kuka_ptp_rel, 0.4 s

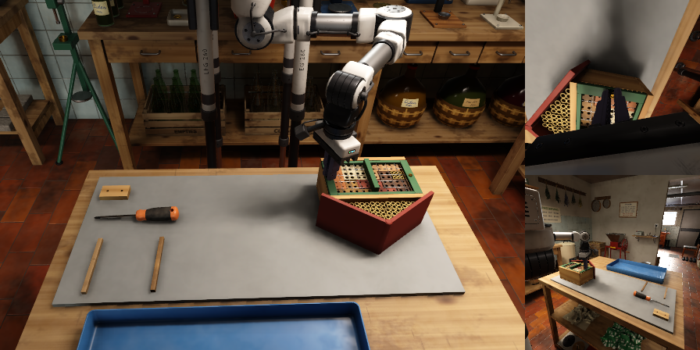R joints -82 95 89 118 85 89 29, 634 164 126, 0 0 -100, -91 -41 0, 8. Torso joints 641. Base. Camera 1328 -44 754, -74 5 -67, 5 100 2

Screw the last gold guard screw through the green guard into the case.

PTP_REL {A1 0.17, A2 -1.22, A3 -0.57, A4 0.01, A5 0.78, A6 1.34, A7 47.86}
GRIP(0.0)
